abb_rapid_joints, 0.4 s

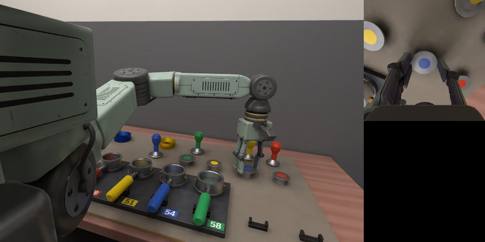R joints -18 103 87 95 77 92 71, 678 -273 47, 0 0 -100, 51 -86 0, 51. Torso joints 569. Base. Camera 78 -225 336, 92 27 -27, 30 -95 6
MoveAbsJ [-17.6,103.2,86.8,95.2,76.7,91.8,70.9], vmax, fine, tool0;
g_MoveTo 51.4;
Set_torso [569.1];
Set_base [0.0,0.0,0.0];

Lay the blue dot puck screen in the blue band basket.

MoveAbsJ [-19.7,105.2,84.1,97.0,74.3,93.7,70.7], vmax, fine, tool0;
g_MoveTo 49.6;
Set_base [-0.2,0.0,0.0];
